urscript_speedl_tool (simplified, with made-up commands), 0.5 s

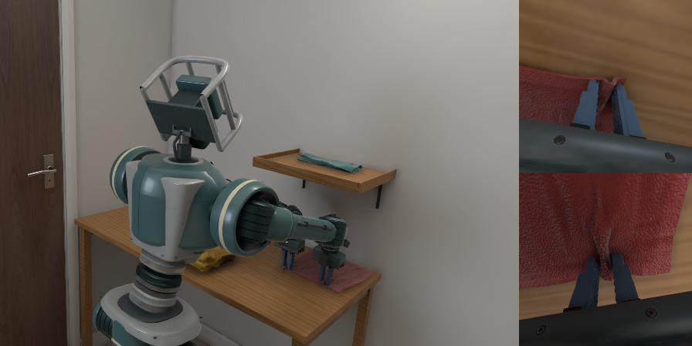R 302 739 1423, -2 100 1, 79 2 -62, 17. L 169 739 1519, 0 100 1, -78 -1 62, 18. Base. Camera 754, 2 24 97, 100 -8 0

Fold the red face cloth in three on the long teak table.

right: speedl(in_tool([-0.001, 0.000, 0.000, 0.00, 0.00, 0.00]), a=5)
right: rq_move(239)
left: speedl(in_tool([0.002, 0.000, 0.000, 0.01, 0.00, -0.01]), a=5)
left: rq_move(240)
set_base([0.000, 0.000, 0.000])
